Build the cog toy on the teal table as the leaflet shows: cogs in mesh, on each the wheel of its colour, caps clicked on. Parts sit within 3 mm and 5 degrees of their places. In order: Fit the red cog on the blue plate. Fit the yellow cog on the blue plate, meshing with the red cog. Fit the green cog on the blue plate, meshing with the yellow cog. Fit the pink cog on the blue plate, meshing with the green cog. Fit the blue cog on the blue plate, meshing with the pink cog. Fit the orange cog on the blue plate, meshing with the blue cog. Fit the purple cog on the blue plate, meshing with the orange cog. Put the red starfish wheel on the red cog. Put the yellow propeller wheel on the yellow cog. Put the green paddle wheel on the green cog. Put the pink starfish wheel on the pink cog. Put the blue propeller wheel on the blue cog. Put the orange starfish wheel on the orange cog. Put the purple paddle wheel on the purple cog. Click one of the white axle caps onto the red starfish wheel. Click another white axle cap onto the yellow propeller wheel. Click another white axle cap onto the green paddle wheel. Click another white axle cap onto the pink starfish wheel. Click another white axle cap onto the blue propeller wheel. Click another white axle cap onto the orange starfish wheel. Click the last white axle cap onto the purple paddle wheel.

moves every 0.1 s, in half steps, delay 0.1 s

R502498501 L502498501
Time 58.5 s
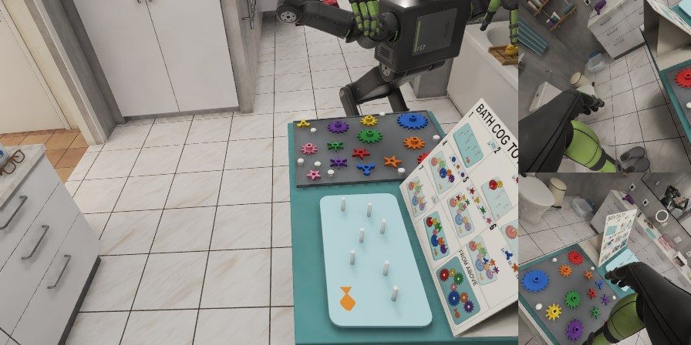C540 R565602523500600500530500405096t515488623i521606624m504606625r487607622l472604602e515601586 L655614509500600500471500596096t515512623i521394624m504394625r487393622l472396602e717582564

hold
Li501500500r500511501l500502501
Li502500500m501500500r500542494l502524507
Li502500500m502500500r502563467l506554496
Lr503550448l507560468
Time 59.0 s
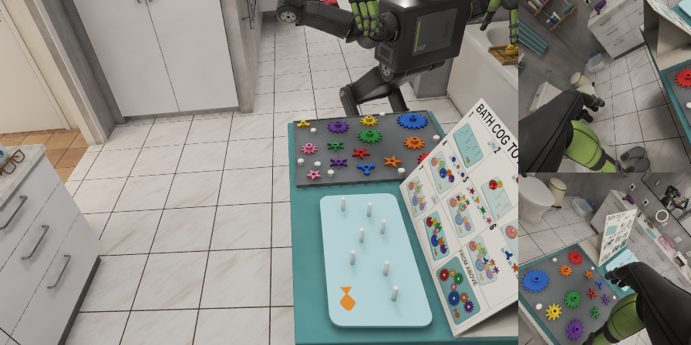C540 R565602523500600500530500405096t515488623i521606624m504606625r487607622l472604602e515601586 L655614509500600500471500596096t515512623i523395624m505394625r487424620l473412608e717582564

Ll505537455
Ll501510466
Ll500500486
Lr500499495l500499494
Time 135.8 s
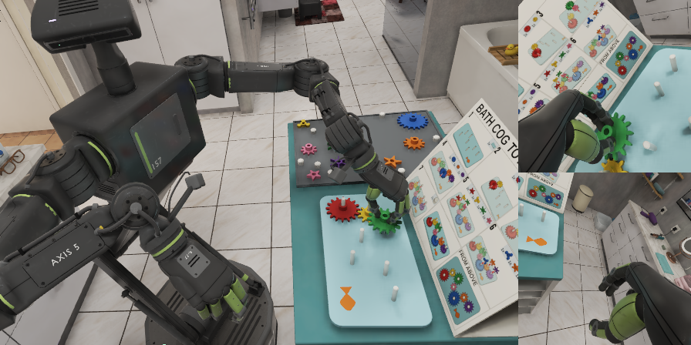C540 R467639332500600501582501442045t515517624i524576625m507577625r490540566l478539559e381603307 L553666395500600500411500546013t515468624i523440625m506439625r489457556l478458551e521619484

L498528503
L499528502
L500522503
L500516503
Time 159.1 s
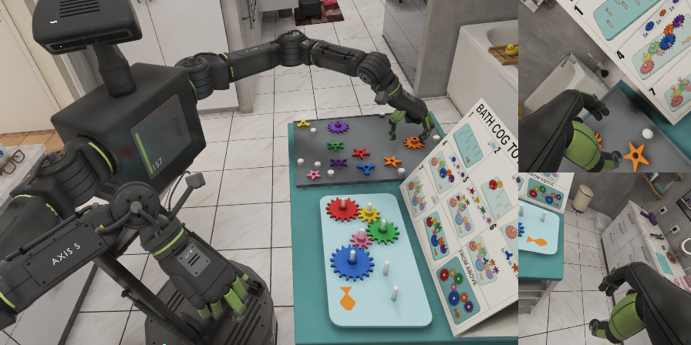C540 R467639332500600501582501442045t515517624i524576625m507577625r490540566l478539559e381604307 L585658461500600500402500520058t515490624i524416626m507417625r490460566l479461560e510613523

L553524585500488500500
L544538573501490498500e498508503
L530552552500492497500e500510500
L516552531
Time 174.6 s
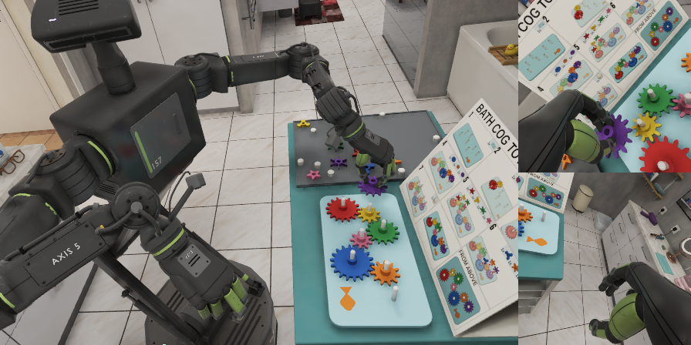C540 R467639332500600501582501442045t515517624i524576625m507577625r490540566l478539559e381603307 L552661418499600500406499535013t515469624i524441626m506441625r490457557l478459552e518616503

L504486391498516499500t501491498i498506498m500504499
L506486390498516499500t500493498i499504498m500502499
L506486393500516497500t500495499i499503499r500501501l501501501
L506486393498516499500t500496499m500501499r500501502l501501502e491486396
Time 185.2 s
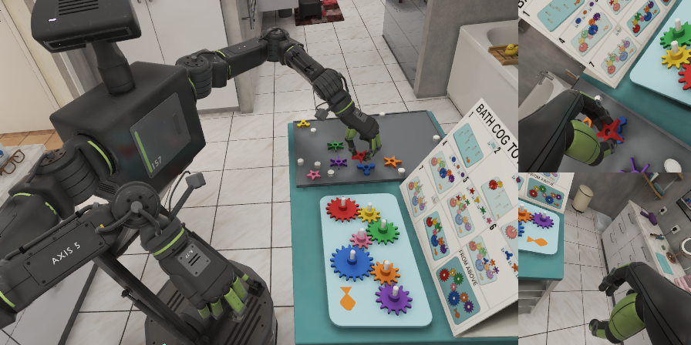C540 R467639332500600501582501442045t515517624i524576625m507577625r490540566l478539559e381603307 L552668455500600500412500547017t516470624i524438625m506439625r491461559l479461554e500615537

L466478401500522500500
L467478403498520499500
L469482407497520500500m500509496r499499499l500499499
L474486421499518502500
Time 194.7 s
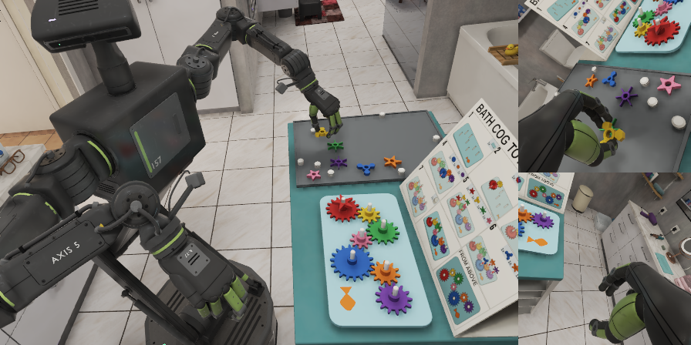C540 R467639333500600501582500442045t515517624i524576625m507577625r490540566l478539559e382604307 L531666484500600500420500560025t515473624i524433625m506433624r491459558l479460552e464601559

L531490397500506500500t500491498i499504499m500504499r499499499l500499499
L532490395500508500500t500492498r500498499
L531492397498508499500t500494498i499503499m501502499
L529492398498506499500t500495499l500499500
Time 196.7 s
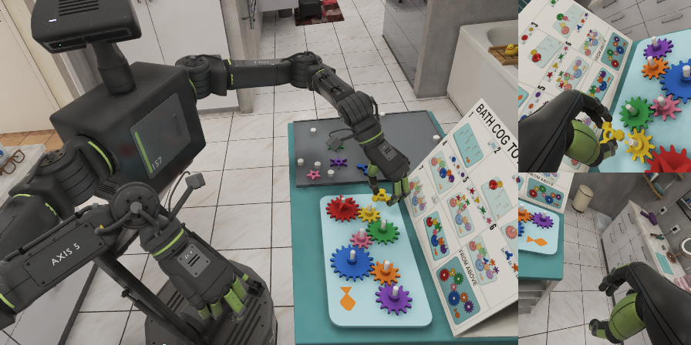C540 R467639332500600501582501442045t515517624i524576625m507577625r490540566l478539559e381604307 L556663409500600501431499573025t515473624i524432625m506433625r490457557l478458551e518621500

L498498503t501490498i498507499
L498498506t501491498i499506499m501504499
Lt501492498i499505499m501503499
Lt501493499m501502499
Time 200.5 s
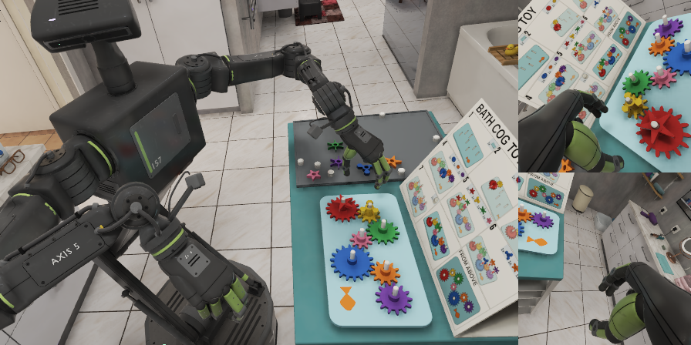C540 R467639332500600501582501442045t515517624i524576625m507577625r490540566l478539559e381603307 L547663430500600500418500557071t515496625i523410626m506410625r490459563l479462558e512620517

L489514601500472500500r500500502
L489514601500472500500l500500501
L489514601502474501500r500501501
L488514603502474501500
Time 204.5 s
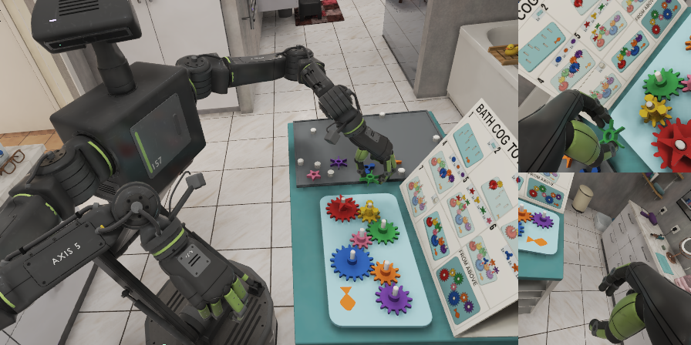C540 R467639332500600501582501442045t515517624i524576625m507577625r490540566l478539559e381604307 L555664426499600500409499541027t515475624i523433625m507433625r490458556l478459551e514622514

L518486402498516499500t500492498i500503499m499504499
L520486406498516499500
L516492421500514500500t501490498i500504499m499505498
L512496436498512499500t501487497i500505499m499507498
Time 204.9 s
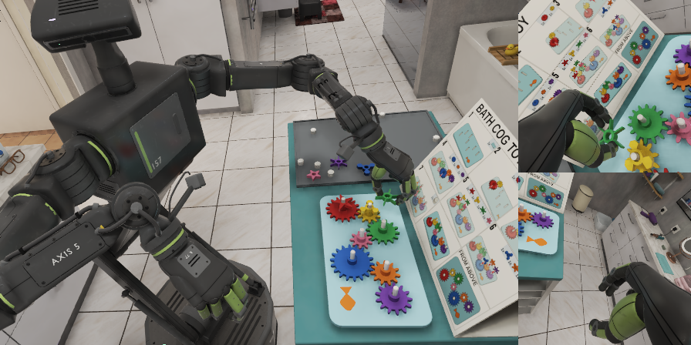C540 R467640332500600501582501442045t515517624i524576625m507577625r490540566l478539559e381603307 L560662405499600500414499551028t515475624i523432625m507432625r490457556l478458551e519621495

L508502458498508499500t501485496i500506498m499508497
L505504478i500507498
L501502493498502499500t501485496
L500500500t501484496i500507499m499509497
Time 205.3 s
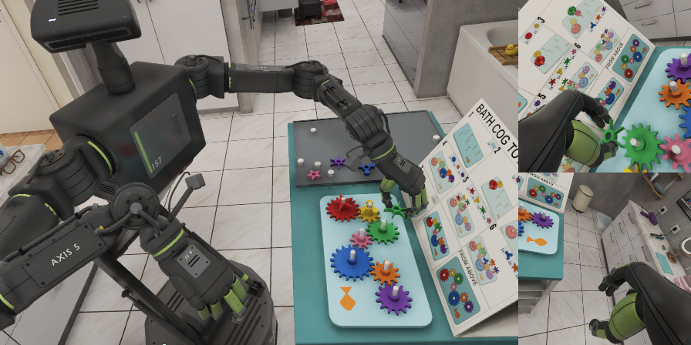C540 R467640332500600501582501442045t515517624i524576625m507577625r490540566l478539559e381603307 L561662397499600500417499556027t515475624i523433625m506433625r490457556l478458551e520621485

Lt501483496i500508499
hold
L494500501t501485496i500507498m499508497
L475500496t500487497i501505498m499507498
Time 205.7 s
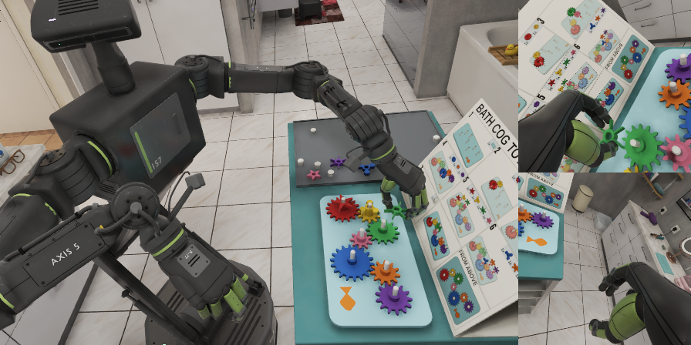C540 R467639332500600501582501442045t515517624i524576625m507577625r490540566l478539559e381603307 L561663397500600500417500556027t515475624i523433626m506433625r490457556l478458551e520621485

L459502491t500490498i501504499m499505499
L463506491t500491498
L477508497
L490510500i500504499
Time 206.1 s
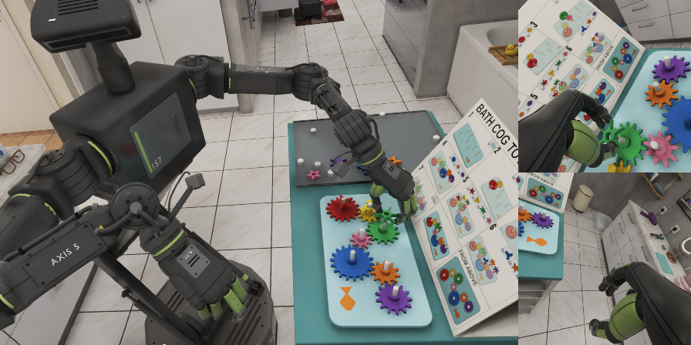C540 R467639332500600501582501442045t515517624i524576625m507577625r490540566l478539559e381603307 L555664395500600500417500556028t515475624i523433625m506432626r490457556l478458551e520623484

L497514500t500492498i501503499
L499516502m499505498
L499518504e500502500
L499520504t500488498i500504500m499506498
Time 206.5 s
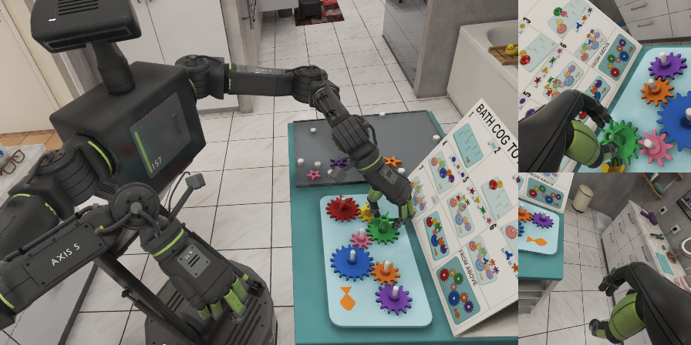C540 R467639332500600501582501442045t515517624i524576625m507577625r490540566l478539559e381603307 L554667394500600500417500556028t515476624i523433625m506432625r490457556l478458551e520624484

L499518502t501484496i500506499m499508497
L499514502t501483496i500507498m499509497
L499508502t501486496i500506498m499508497
Lt501488498i500505499m499507498
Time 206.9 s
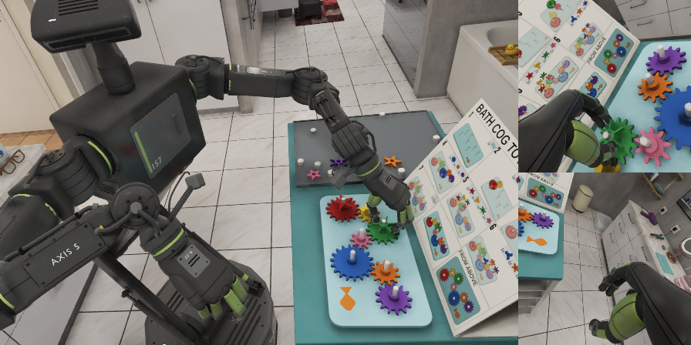C540 R467639332500600501582501442045t515517624i524576625m507577625r490540566l478539559e381603307 L554671394500600500417500556027t515475624i523433625m506433625r490457556l478458551e520625484

Lt501489498i500504499m499506498
L499500504
Li501504499
Lt500492499i501503500m500504499
Lt500497500i500501500m500501500
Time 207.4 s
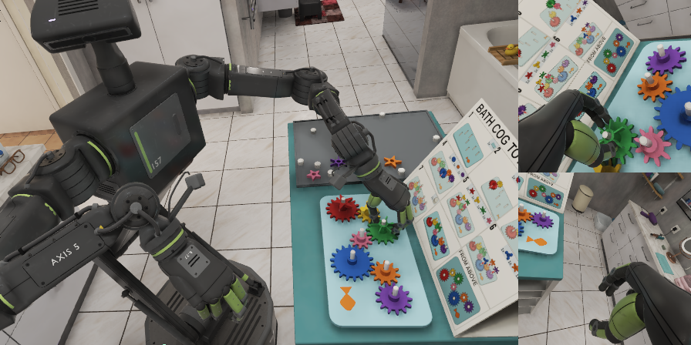C540 R467639332500600501582501442045t515517624i524576625m507577625r490540566l478539559e381603307 L554672394500600500417500556027t515475624i523433625m506433625r490457556l478458551e519626484

L499498502t500501500i500499500m500499500
Lt500503500i500497500m499497500
L499496502t500505500i500495500m499495500
L500488503t500507500i500492500m499493500r500500503l500502504
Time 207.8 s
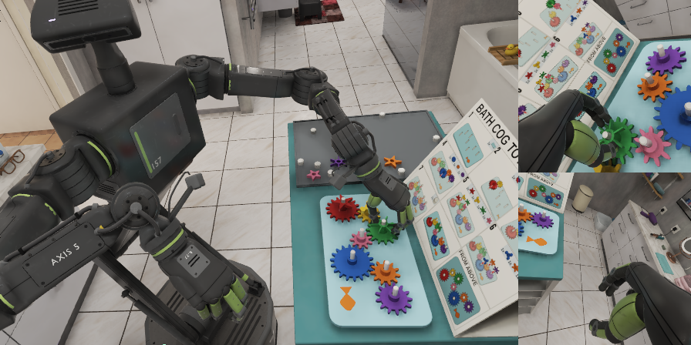C540 R467639332500600501582501442045t515517624i524576625m507577625r490540566l478539559e381603307 L554671394500600500417500556031t515477625i523431625m507431625r490457556l478458551e519626484

L499476504t500505500i500494500r500501504l500501503
L494456511500494500500t500502500i501498500r500502507l501502506
L489444520500488500500m501500500r500501504l501500503
L479454537500478500500t500499500r499499503l500500503
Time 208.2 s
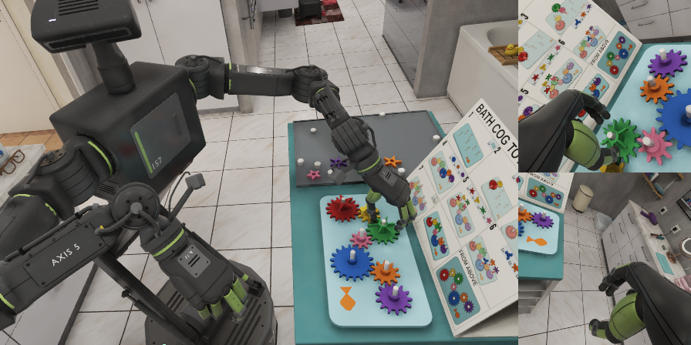C540 R467640332500600501582501442045t515517624i524576625m507577625r490540566l478539559e381603307 L554667395500600500416500555044t515483625i523424626m506424625r490459560l478460555e520624485

L469472555500470500500r500500502l500500502
L466488562500464500500r500500502l500501503
L465500564500462500500l501500501e498498532
L465508564502462501500r500501501l501500501
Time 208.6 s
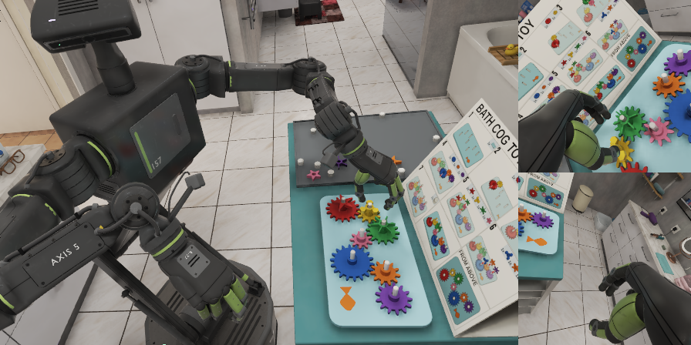C540 R467639332500600501582501442045t515517624i524576625m507577625r490540566l478539559e381603307 L548660405500600499407500536042t515482625i524425626m507425625r490459564l478461559e520622491

L465510564502462501500r500501501
L465514564502462501500
L465516564502462501500r500500501
L464516565502462501500
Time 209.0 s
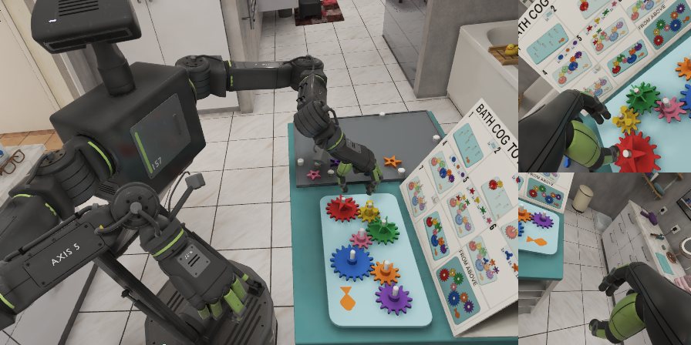C540 R467639332500600501582501442045t515517624i524576625m507577625r490540566l478539559e381604307 L540662418500600499400500509042t515482625i524425626m507425625r490460566l479461559e519623497

L463514563500462500500e494506521
L463516563502462501500e497492520
L465516564502462501500e498480522
L465514564502462501500e499474520
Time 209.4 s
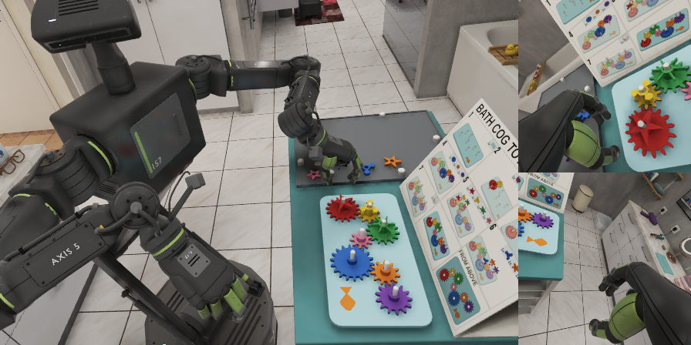C540 R467639332500600501582501442045t515517624i524576625m507577625r490540566l478539559e381603307 L533666431500600499402500481042t515482625i524425626m507425625r490460566l479461560e517624503

L465514564502462501500e499472520
L463516563502464501500e498474522
L466516562502464501500e495482519
L471516553502468501500e496486518
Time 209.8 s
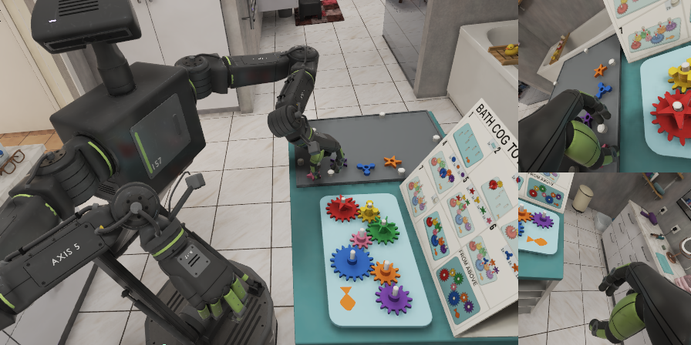C540 R467639332500600501582501442045t515517624i524576625m507577625r490540566l478539559e381604307 L525669445500600500411500454042t515482625i524425626m507425625r490460566l479461560e517618508

L475516544500474500500e496488512
L482514529500482500500e498490509
L489512517502490501500e500494503
L495506509e502492501
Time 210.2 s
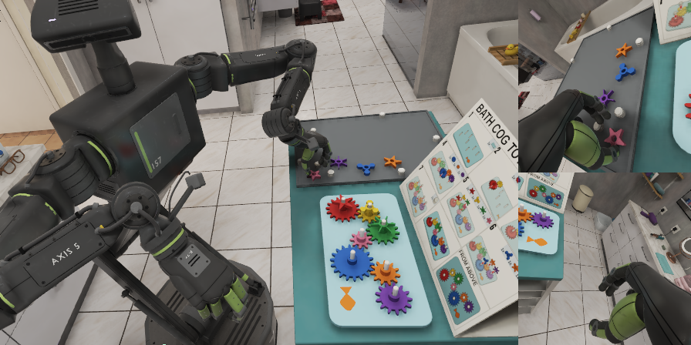C540 R467639332500600501582501442045t515517624i524576625m507577625r490540566l478539559e381603307 L520673454500600500422500438042t515482625i524425626m507425625r490460566l479461560e516616511

Le500500500
L499498502500500500500
hold
L499502502t500499500i500501500
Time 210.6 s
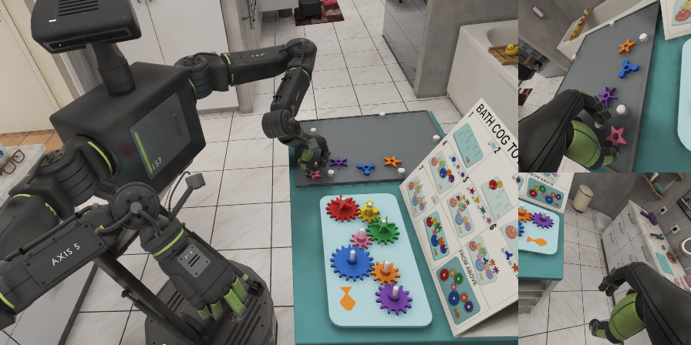C540 R467639332500600501582501442045t515517624i524576625m507577625r490540566l478539559e381604307 L519674455500600500423500437042t515482625i524425626m507425625r490460566l479461560e516615511

L498514499t500493499i500504499m499503499r500500499e503494492
L498526499500498500500t500497500i500503500m500503500r499500500e506490487
L498522499t501493499i499504500m500504500r500500499l500500499
L499512502t500501500i500499500m500499500r500500501l500501500
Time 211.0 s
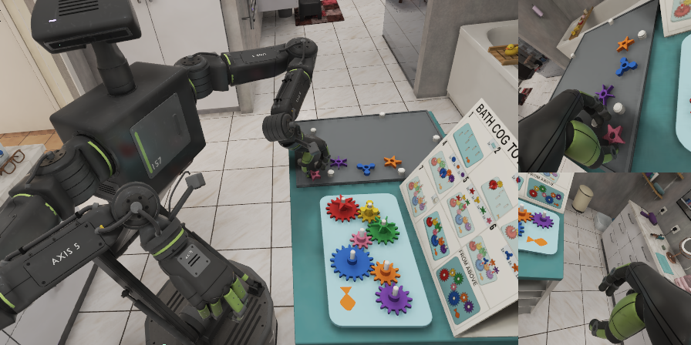C540 R467639332500600501582501442045t515517624i524576625m507577625r490540566l478539559e381604307 L519677454500600500423500436035t515478624i524428625m506427625r490460566l479461560e517615510

L499504502i500499500m499500500
Li500499500m500499500
hold
Ll500499500
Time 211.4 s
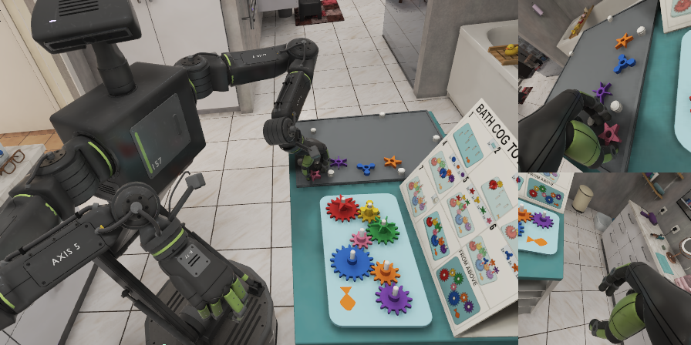C540 R467639332500600501582501442045t515517624i524576625m507577625r490540566l478539559e381604307 L519679454500600500423500436036t515478624i523428625m506427625r490460567l479462560e517615509

Lt500494500i500506500m500505500
L499500502t500497500i500504500m500503500r500500499
Lt500494499l500500499
L499500502t500497500i500504500m500504500l501500500
Lt500497500i500505500
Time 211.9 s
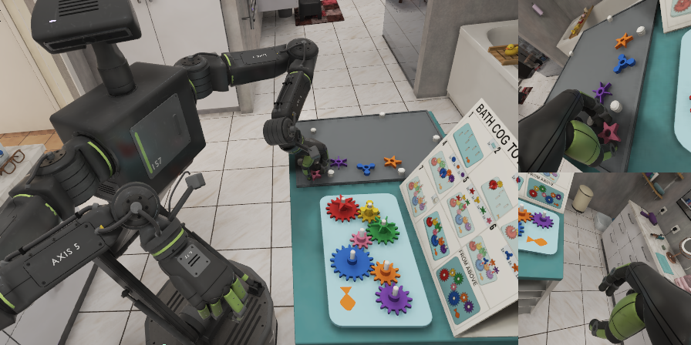C540 R467639332500600501582501442045t515517624i524576625m507577625r490540566l478539559e381604307 L519679454500600500423500436027t515473624i523432625m506431625r490460566l478461559e517615509

Lt500498500i500505500m500505500
L499498502t500502500i500505500m500505500
L499490502m500505500e501488498
L500478497500502500500t501492499i499504499m500502499l500500499e504474498
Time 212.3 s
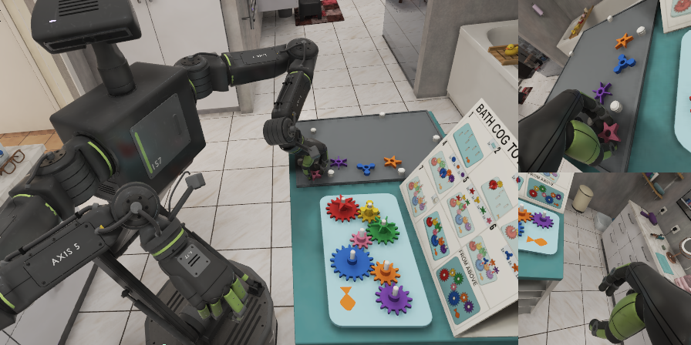C540 R467639332500600501582501442045t515517624i524576625m507577625r490540566l478539559e381604307 L519679454500600500423500436023t515474624i524437626m506436625r490460566l479461559e517615509

L506462487500508500500t501483496i499506497m500504497r500500497l500500497e506458489
L510450475500516500500t502478494i499508497m500507496e505444484
L515452458500526500500r500500497l500500497e506448479
L521462445500534500500t502482494i498509497m500508497r500500497l501500498
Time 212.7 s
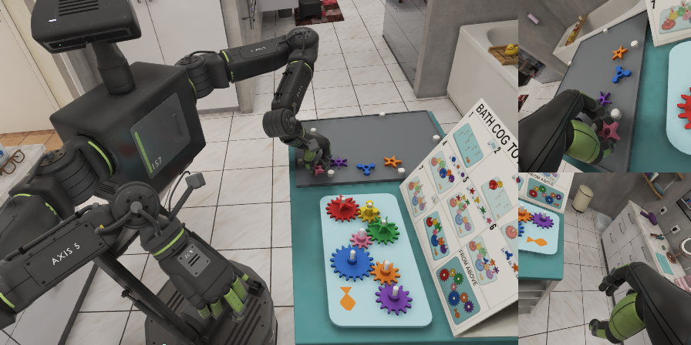C540 R467639332500600501582501442045t515517624i524576625m507577625r490540566l478539559e381604307 L521671450500600500418500443016t515469624i524438625m506437624r490460563l479461557e518607507

L524470440500536500500i498510497l501499498
L524476440500538500500r500500497l500499498
L524482440497538500500l500500498
L524484437497538500500r500499497l500500498
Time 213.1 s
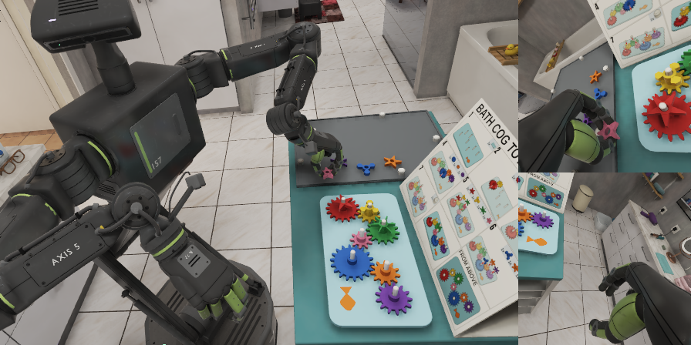C540 R467640332500600501582501442045t515517624i524576625m507577625r490540566l478539559e381603307 L526665437500600501405500467016t515468623i525438625m506437624r490460560l479460554e519601502

L523486439498538499500
L524486440498538499500
L524488440498536499500r499499498l500499499
L523488439498536499500
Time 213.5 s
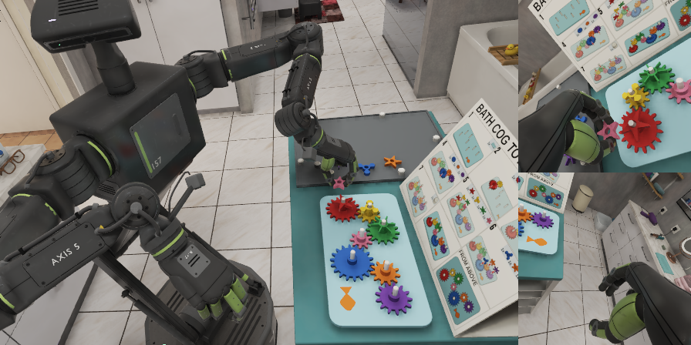C540 R467639332500600501582501442045t515517624i524576625m507577625r490540566l478539559e381603307 L532662423500600500400500495016t515468623i525438625m506437624r490459558l479460552e520600497

L523486439500538500500
L523486442499538502500r500498499l500499499
L523488442497536500500
L523490442498538499500
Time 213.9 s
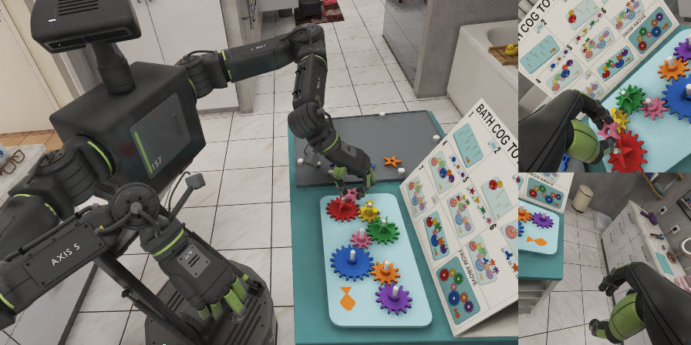C540 R467639332500600501582501442045t515517624i524576625m507577625r490540566l478539559e381603307 L538660410499600501403499523016t515468623i525438625m506437624r490457556l478458551e520599492

L524492440498538499500
L523496442497536500500
L518504451497530500500
L515512461498526499500e501506473
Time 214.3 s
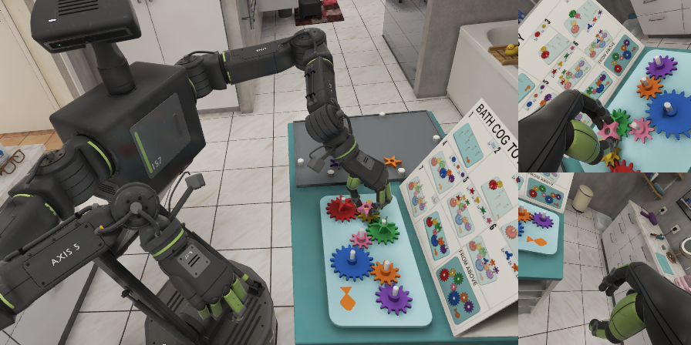C540 R467639332500600501582501442045t515517624i524576625m507577625r490540566l478539559e381603307 L543659397500600500413500549016t515468623i525438625m506437624r490457556l478458551e521600486

L510518477500516500500
L506516489498508499500
L501512498
hold
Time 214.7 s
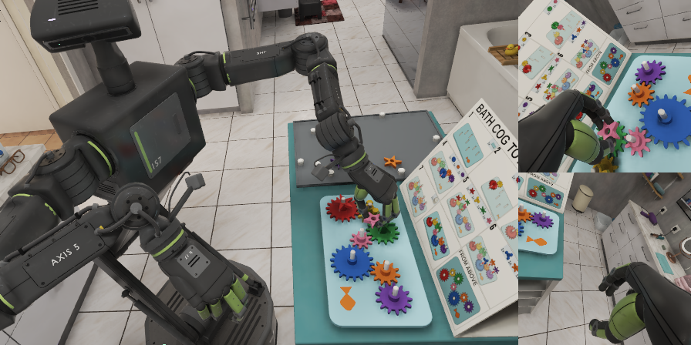C540 R467640332500600501582501442045t515517624i524576625m507577625r490540566l478539559e381603307 L545663392500600500418500558016t515468623i525438625m506437624r490457556l478458551e521602482

L498498503
hold
L496498502
L480500499
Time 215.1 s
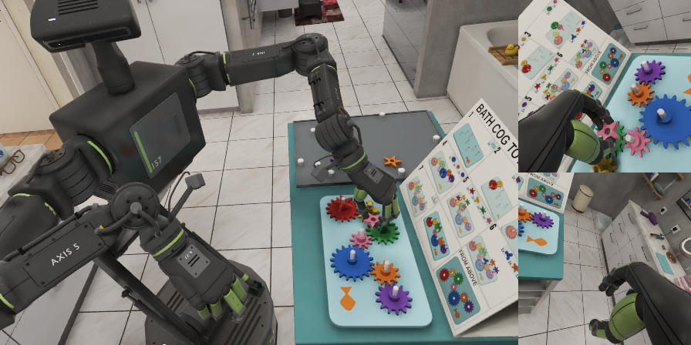C540 R467639332500600501582501442045t515517624i524576625m507577625r490540566l478539559e381603307 L545663392500600500418500558016t515468623i525438625m506437624r490457556l478458551e521602482

L464502494
L467504494
L480508497
L492512501
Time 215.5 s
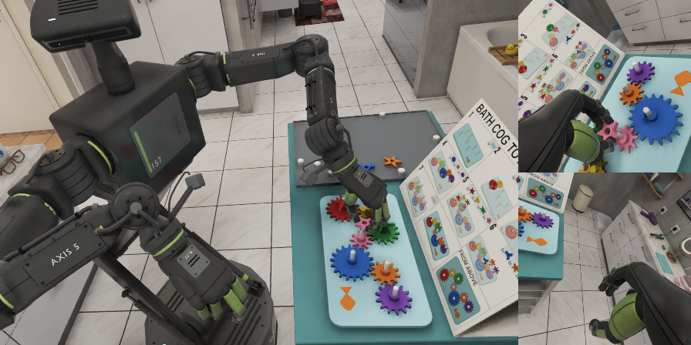C540 R467639332500600501582501442045t515517624i524576625m507577625r490540566l478539559e381603307 L539664390501600500418500558016t515468623i525438625m506437624r490457556l478458551e521602481

L498514503
L500514503
L499516504
L499518504
